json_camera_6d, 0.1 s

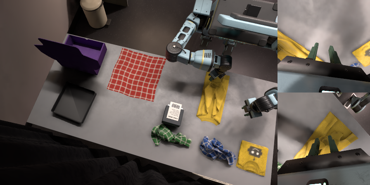R 508 -101 1338, 0 35 94, 81 -55 20, 29. L 677 120 1241, 4 29 96, 19 94 -29, 36. Base. Camera 2142, -4 -30 -95
{"right": {"position": [0.508, -0.101, 1.338], "rotation": [-0.583, -0.761, 0.285, 0.813, -0.547, 0.202], "gripper": 0.029}, "left": {"position": [0.677, 0.120, 1.241], "rotation": [0.980, -0.197, 0.018, 0.194, 0.936, -0.292], "gripper": 0.036}, "base": [0.000, 0.000, 0.000]}

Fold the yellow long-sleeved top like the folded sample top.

{"right": {"position": [0.491, -0.096, 1.330], "rotation": [-0.461, -0.836, 0.298, 0.887, -0.437, 0.146], "gripper": 0.029}, "left": {"position": [0.673, 0.121, 1.241], "rotation": [0.985, -0.172, 0.012, 0.167, 0.940, -0.298], "gripper": 0.036}, "base": [0.000, 0.000, 0.000]}
